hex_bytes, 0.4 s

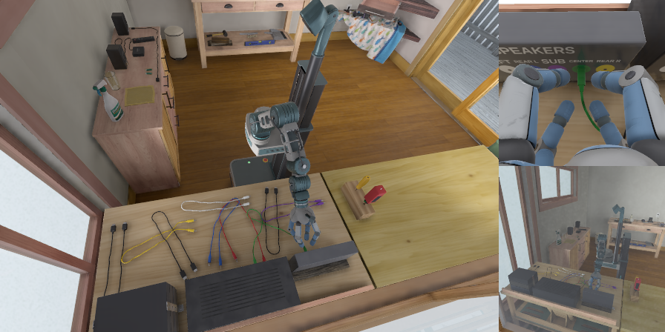R 305 985 301, 16 69 -71, -80 51 32, 44, tips 0 -34 159, 30 0 158, 0 29 158, -29 0 158. Base. Camera 1083, 5 82 57, 100 -7 0

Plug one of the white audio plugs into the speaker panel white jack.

7F081A6608A18867F7C848008477EC7E38007FF800800800800800800800800800
